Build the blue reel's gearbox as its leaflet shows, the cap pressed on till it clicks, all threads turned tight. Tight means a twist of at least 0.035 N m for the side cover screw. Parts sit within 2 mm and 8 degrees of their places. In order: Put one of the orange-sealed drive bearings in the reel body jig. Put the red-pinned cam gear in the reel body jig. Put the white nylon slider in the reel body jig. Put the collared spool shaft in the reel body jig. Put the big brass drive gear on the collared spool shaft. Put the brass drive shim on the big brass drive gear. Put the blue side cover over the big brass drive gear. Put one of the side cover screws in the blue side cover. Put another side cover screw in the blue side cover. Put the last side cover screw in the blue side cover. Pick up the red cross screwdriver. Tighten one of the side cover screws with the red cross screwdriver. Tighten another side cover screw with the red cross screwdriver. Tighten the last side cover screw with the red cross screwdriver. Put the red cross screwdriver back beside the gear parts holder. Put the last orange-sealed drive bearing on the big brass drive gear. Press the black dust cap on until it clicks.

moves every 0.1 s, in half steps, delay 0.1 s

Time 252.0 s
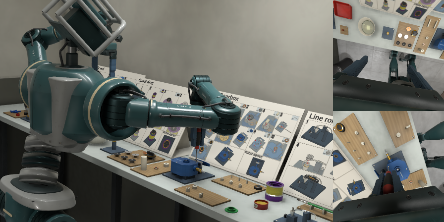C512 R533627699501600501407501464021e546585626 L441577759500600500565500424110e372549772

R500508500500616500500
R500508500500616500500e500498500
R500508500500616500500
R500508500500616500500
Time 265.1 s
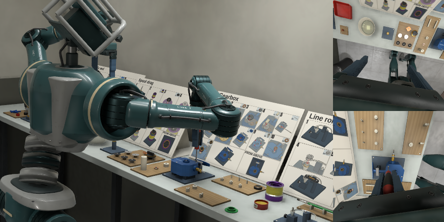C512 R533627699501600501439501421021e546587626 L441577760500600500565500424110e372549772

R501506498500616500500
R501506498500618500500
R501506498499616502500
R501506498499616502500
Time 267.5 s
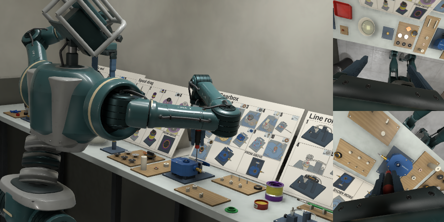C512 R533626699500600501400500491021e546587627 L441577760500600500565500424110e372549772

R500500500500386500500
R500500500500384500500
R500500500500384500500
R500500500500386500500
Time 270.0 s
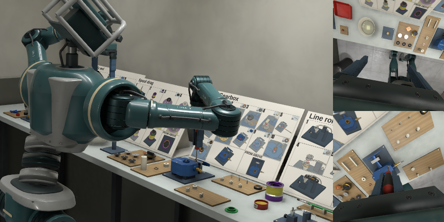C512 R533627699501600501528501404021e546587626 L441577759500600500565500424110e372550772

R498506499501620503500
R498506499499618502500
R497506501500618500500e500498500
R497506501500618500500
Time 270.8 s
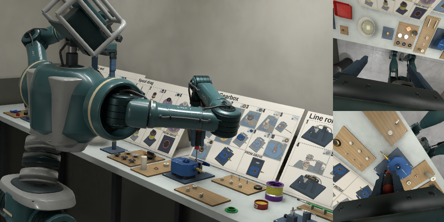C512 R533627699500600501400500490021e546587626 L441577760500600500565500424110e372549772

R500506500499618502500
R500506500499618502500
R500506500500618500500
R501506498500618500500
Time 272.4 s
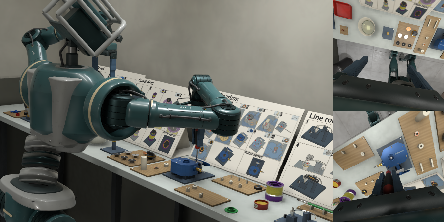C512 R533626699500600501443499582021e546586626 L441577760500600500565500424110e372549772

R500500500501384498500
R500498500500384500500
R500500500498382499500
R500500500498382499500
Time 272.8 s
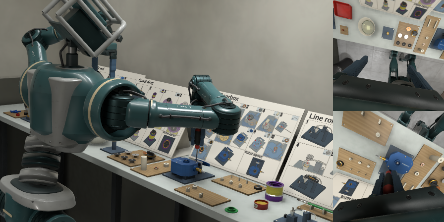C512 R533626699500600501400500509021e546585626 L441577760500600500565500424110e372550772

R500500500500384500500
R500498500500384500500
R500500500501382498500e500492500
R500500500501382498500
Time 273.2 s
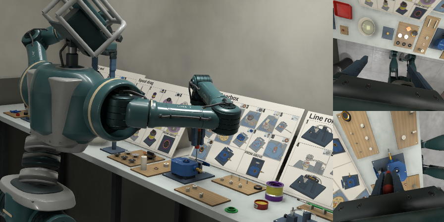C512 R533626699500600501429501429021e546585626 L441577760500600500565500424110e372549772

R501500498500382500500
R500500500498382499500
R500500500498384499500
R500500500498382499500
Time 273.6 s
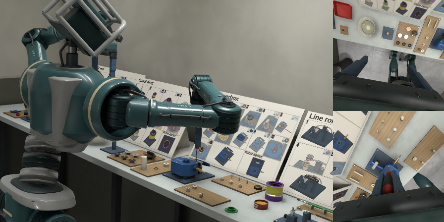C512 R533626699500600501510501401021e546585626 L441577760500600500565500424110e372549772

R500500500500382500500
R500500500500382500500
R500500500500392500500
R500500500498432499500
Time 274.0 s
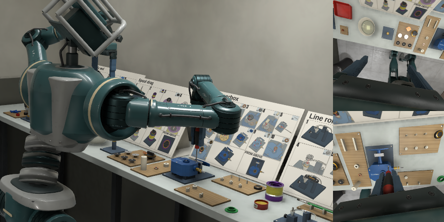C512 R533626699500600501583501444021e546585626 L441577760500600500565500424110e372549772

R500500500501474498500
R500500500501496498500
R500500500500500500500
hold
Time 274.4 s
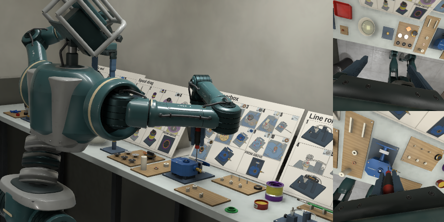C512 R533626699501600501596500472021e546585626 L441577760500600500565500424110e372549772

R500502500
R500504500
R500506500
R500508500499508502500
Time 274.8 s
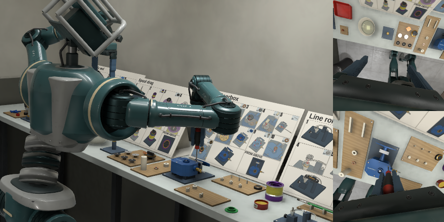C512 R533627699500600501596500472021e546585626 L441577760500600500565500424110e372549772

R500506500499550502500
R498506499500594500500
R498506499500614500500e500500500
R499506497499620502500
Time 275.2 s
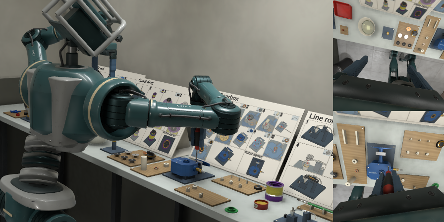C512 R533627699501600501580500441021e546585626 L441577760500600500565500424110e372549772

R499506497501620503500
R498506499499620502500
R498506499499620502500
R498506499499620502500
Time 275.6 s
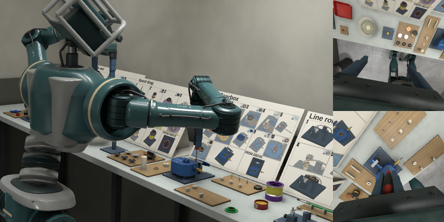C512 R533627699500600501505501400021e546585626 L441577759500600500565500424110e372549772

R498506499500620500500
R498506499499620502500
R500506500499620502500e500500500
R500506500499618502500
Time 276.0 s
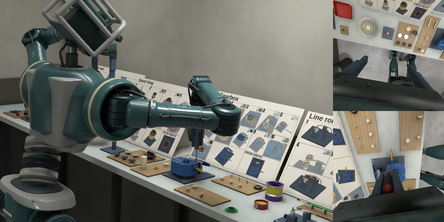C512 R533627699500600501425501433021e546586626 L441577760500600500565500424110e372549772

R498506499500620500500
R498506499500620500500
R501506498499620502500
R501506498499612502500
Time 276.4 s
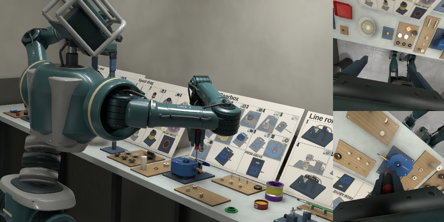C512 R533627699501600501401500515021e546586626 L441577760500600500565500424110e372549772

R499506497500570500500
R498506499500526500500
hold
R500506500497502501500
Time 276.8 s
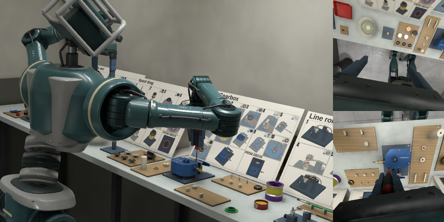C512 R533627699501600502422499563021e546587626 L441577760500600500565500424110e372549772

hold
R499508497
R499512497
R497516496499504502500
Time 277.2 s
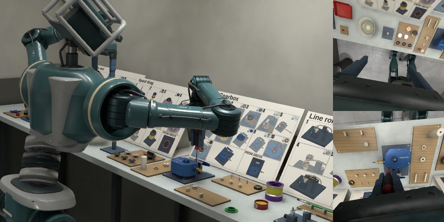C512 R533627699501600501423500564021e546587626 L441577760500600500565500424110e372549772

R497518496499526502500
R499518497499550502500
R499518497498562504500
R499518497498564504500
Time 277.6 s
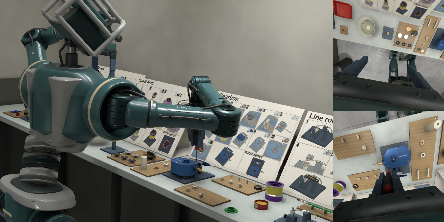C512 R533627699501600502432499573021e546587626 L441577759500600501565500424110e372549772

R499518497496566503500
R499518497496562503500e500502500
R499518497497548501500
R499518497499532502500
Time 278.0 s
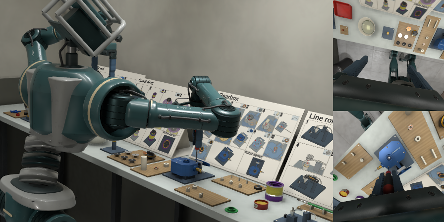C512 R533627699501600502478499598021e546587626 L441577760500600500565500424110e372549772

R500518496498524504500
R502518496496522503500
R501518498497522501500
R499518497497522501500
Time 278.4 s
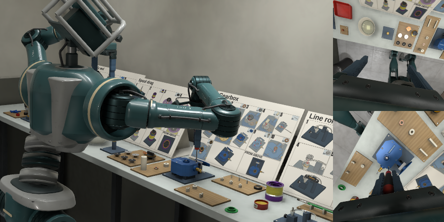C512 R533627699500600502498498600021e546587626 L441577759500600500565500424110e372549772

R502500501500494500500
hold
hold
hold
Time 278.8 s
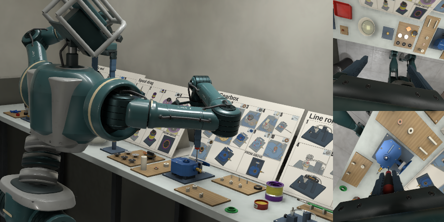C512 R533627699501600502499498600021e546587626 L441578760500600500565500424110e372550772

hold
R500490500500482500500
R499480502500458500500
R496478505500430500500
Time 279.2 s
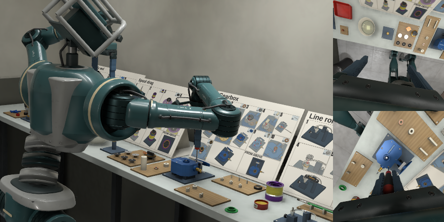C512 R533627699500600502494498600021e546586626 L441577760500600500565500424110e372549772

R490482506500410500500
R488486510500402500500
R488490512500400500500e498486517
R485492513500398500500e499476511
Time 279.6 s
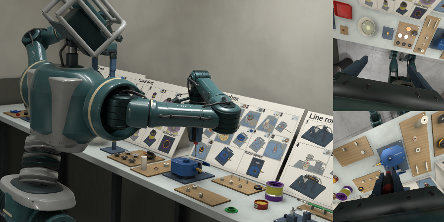C512 R531622701499600502437498578021e546585628 L441577760500600500565500424110e372549772

R485494513500398500500e499480515
R485496513500398500500e496486518
R485500513501398498500
R484498515501398498500
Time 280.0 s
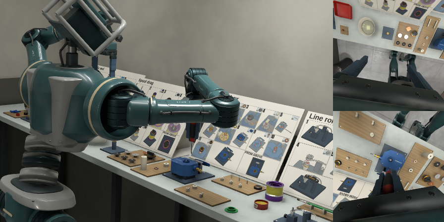C512 R528621703499600501401499513021e545581631 L441577759500600500565500424110e372549772

R485498513500398500500
R485500513500398500500
R484502515500400500500
R484504515500400500500
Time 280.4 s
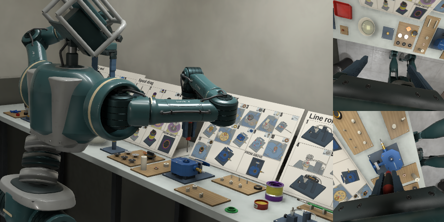C512 R525621706499600501420500440021e544581635 L441577760500600500565500424110e372549772

R485506513500398500500
R488506512503398499500
R487508514503398499500
R488512512500398500500
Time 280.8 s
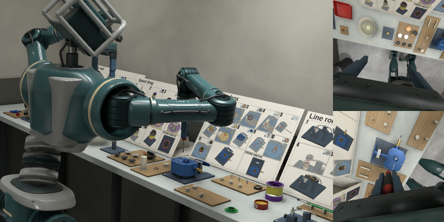C512 R521622709500600501483501401021e543582639 L441577760500600500565500424110e372549772

R489514508498402499500
R493514505500416500500
R495512502500434500500
R497506501500462500500
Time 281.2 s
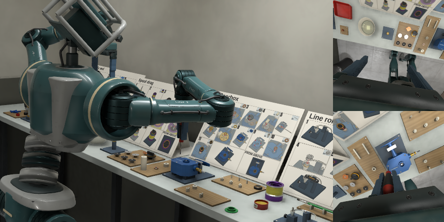C512 R519625712500600501551501414021e543583641 L441577760500600500565500424110e372549772

hold
R502500501500498500500
hold
R500500500
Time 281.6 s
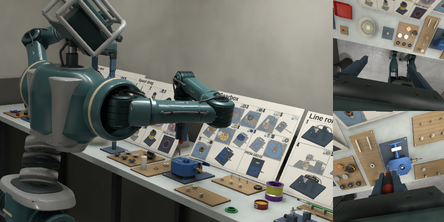C512 R519626712500600500565501424021e543584642 L441577760500600500565500424110e372549772

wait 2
R500508500
R502516501501508498500
R503512499503550499500
R501510498502594501500
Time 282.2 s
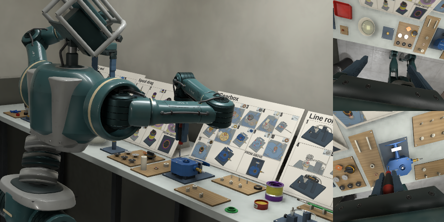C512 R519627712500600501563501423021e543584642 L441577760500600500565500424110e372549772

R501510498499616502500
R501510498499620502500
R499510497499620502500
R498510499499620502500
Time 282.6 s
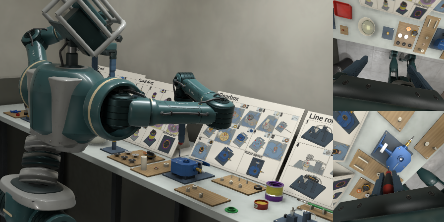C512 R519627712500600502491501400021e543585641 L441577760500600500565500424110e372549772

R498508499497620501500
R497508501497620501500
R497508501499620502500e500500500
R498508499501622503500
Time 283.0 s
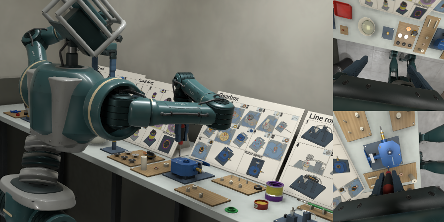C512 R519627712500600501417501444021e543585642 L441577760500600500565500424110e372549772

R500508500501622503500
R500508500499620502500
R500508500499620502500
R500508500499620502500
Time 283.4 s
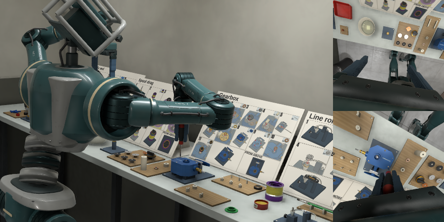C512 R519627712500600501405500530021e543585641 L441577759500600501565500424110e372549772

R500508500499620502500
R500508500499622502500
R500508500499622502500
R500506500499612502500
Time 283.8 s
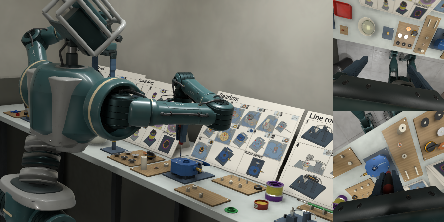C512 R519627712500600501463499593021e543586642 L441577760500600500565500424110e372549772

R500502500499570502500
R501496503500520500500
R499496502500458500500
R500496500500410500500
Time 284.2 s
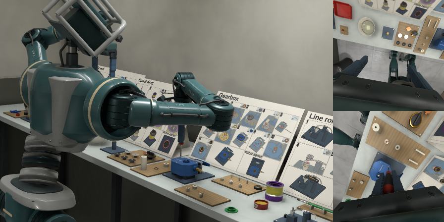C512 R519626712500600501514499599021e542586642 L441577760500600500565500424110e372549772

R500498500500390500500
R500500500500386500500
R500500500501386498500
R500500500501386498500
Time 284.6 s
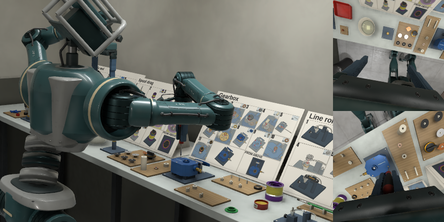C512 R519626712500600501443499582021e542586642 L441577760500600500565500424110e372549772

R500500500500384500500
R500500500500384500500
R500500500501386498500
R499500497501386498500
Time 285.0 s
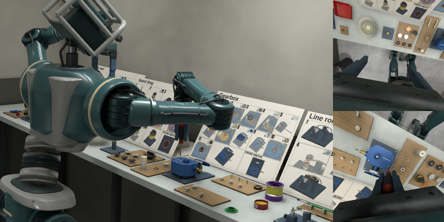C512 R519626712500600501400500510021e543585642 L441577760500600500565500424110e372549772

R501500498498384499500
R500500500498384499500
R500500500500386500500
R500500500500386500500
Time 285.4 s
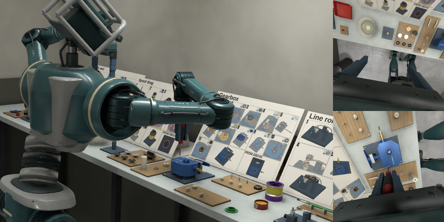C512 R519626712500600501428501431021e543585642 L441577760500600500565500424110e372549772

R501500498500384500500
R500500500500384500500
R500500500500386500500
R500500500501386498500
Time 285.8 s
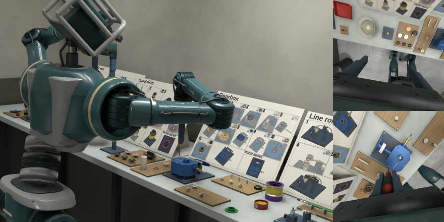C512 R519626712500600501506501400021e543585641 L441577760500600500565500424110e372549772

R500500500501384498500
R500500500498384499500
R502500501498386499500
R502500501500394500500
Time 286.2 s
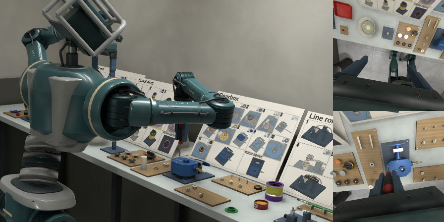C512 R519626712500600501579501439021e543584641 L441577760500600500565500424110e372549772

R500498500500432500500
hold
hold
hold
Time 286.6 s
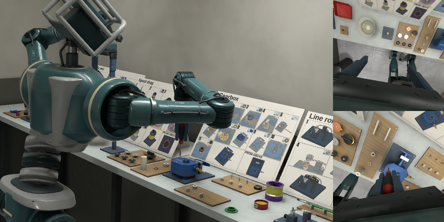C512 R519626712500600501599500486021e543584642 L441577760500600500565500424110e372549772

R499508502
R499514502501506498500
R502512501502546501500
R503510499502590501500
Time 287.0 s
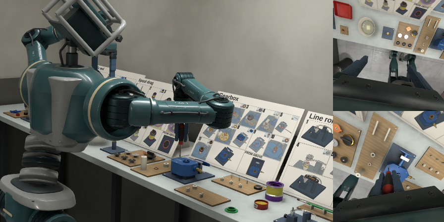C512 R519627712501600501598500481021e543585642 L441577759500600501565500424110e372549772

R503510499499612502500
R501510498499616502500
R501510498500616500500
R499510497500616500500
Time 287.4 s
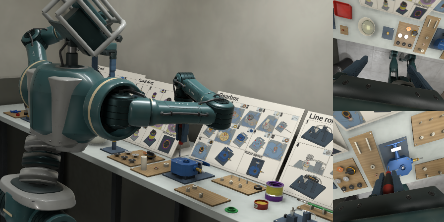C512 R519627712500600501553501415021e543585641 L441577760500600500565500424110e372549772

R499510497499616502500
R499510497499618502500
R499510497499618502500e501500498
R496510498499616502500
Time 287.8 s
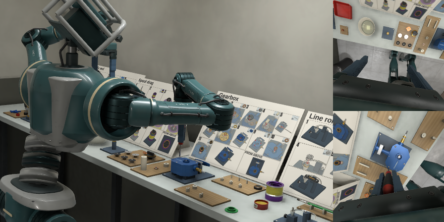C512 R519627712501600501470501405021e543586641 L441577759500600500565500424110e372549772

R498510499501616503500
R498510499501616503500
R498510499499616502500
R497510501499616502500
